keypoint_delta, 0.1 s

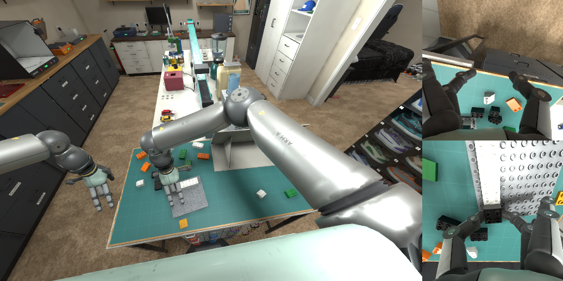R -173 641 273, 1 100 -3, 32 -4 -95, 24, tips 0 -21 143, 23 89 140, 0 21 146, -23 84 143. L -465 632 265, 0 100 1, -31 0 95, 60, tips 0 40 145, 23 -102 129, 0 -38 146, -23 -102 129. Base. Camera 695, 0 76 65, 100 0 0

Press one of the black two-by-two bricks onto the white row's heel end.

R500504500506499487497500513t500499500i500500499m500499500r500501500 L500500501498500503501500495t500501500i500500500m500500500r500500500 B500500500
